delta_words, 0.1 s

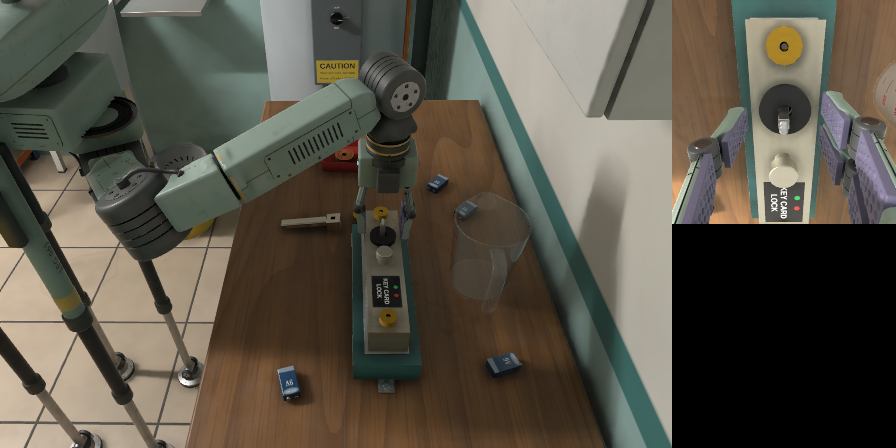R 68 571 616, 0 100 0, 100 0 -2, 56. Base. Camera 702, -1 68 73, 100 2 0

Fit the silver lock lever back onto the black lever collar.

R left 3 up 29 away 5 ccw 4
